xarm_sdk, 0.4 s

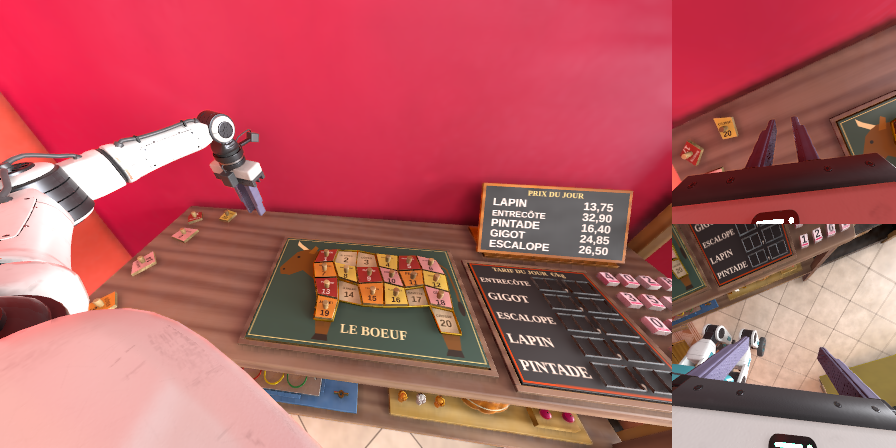R 335 -382 269, 0 0 -100, 0 -100 0, 128. L 463 591 74, 19 4 -98, 22 -97 0, 28. Base. Head 36 38. Camera 140 51 467, 64 46 -62, 59 -81 0
right.set_servo_cartesian([335.2, -382.3, 268.9, -180.0, 0.0, -0.1])
right.set_gripper_position(850)
left.set_servo_cartesian([463.2, 590.7, 73.7, 179.9, -11.4, 13.0])
left.set_gripper_position(189)
base.move(0.0, 0.0, 0.0)
head.move(36.0, 38.0)

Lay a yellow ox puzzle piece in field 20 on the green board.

right.set_servo_cartesian([335.1, -382.2, 269.0, -180.0, 0.0, -0.1])
left.set_servo_cartesian([442.1, 685.6, 63.9, 180.3, -14.0, 27.3])
head.move(35.8, 38.0)
